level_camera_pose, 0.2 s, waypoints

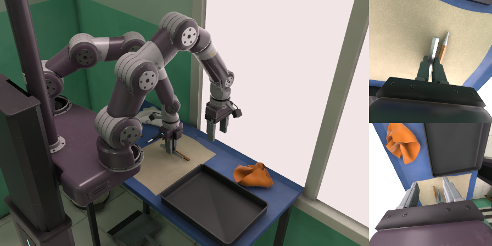R 129 825 1113, -1 100 0, -68 -1 -73, 60. L -41 1007 1241, 0 100 0, 68 0 73, 14. Base. Camera 1041, 1 58 82, 100 -1 0
R532706528499600500432499427060 L490752560500600500568500573014 B500500500

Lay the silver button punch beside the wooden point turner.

R532706528499600500431499427060 L490752560500600500568500574000
